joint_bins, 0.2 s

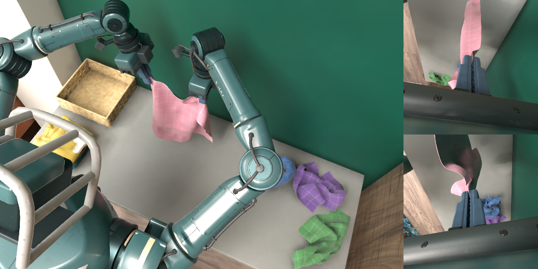R joints 121 30 -98 78 -65 103 -41, 492 -159 1152, 0 -1 -100, 100 1 0, 2. L joints 111 19 -82 75 115 -93 -28, 487 11 1154, 0 -31 -95, 100 0 0, 2. Torso joints 370. Base. Camera -15 -329 1911, 46 15 -88, 39 -92 5

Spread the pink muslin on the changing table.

125 131 130 131 129 123 129 0 129 127 128 126 128 126 128 0 128 128 128 128
